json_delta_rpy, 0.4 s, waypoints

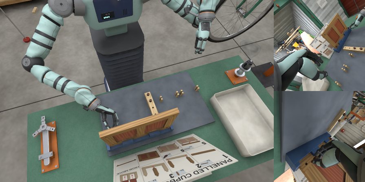R 595 -169 94, 97 -6 -25, 0 97 -23, 6, tips 13 30 105, 20 49 106, 5 49 105. L 417 298 284, 19 -7 -98, -92 34 -20, 26, tips 13 -20 105, 20 -59 106, 6 -58 105. Base. Camera 814 -98 832, -44 12 -89, 29 96 -2

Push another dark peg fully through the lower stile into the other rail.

{"right": {"position": {"x": 12.1, "y": -10.1, "z": -13.2}, "rotation": {"roll": -2.2, "pitch": -5.4, "yaw": 2.2}, "grip": 0.00, "thumb": {"thumb_x": 1.1, "thumb_y": 9.1, "thumb_z": -3.0}, "index": {"index_x": -1.1, "index_y": -5.0, "index_z": -1.7}, "middle": {"middle_x": -0.2, "middle_y": -4.4, "middle_z": -1.9}}, "left": {"position": {"x": 0.1, "y": 0.0, "z": 0.0}, "thumb": {"thumb_x": 0.1, "thumb_y": -0.6, "thumb_z": 0.0}, "middle": {"middle_x": 0.0, "middle_y": -0.4, "middle_z": 0.0}}, "base": {"forward": 0.0, "left": -0.1, "turn_left": 0.0}}
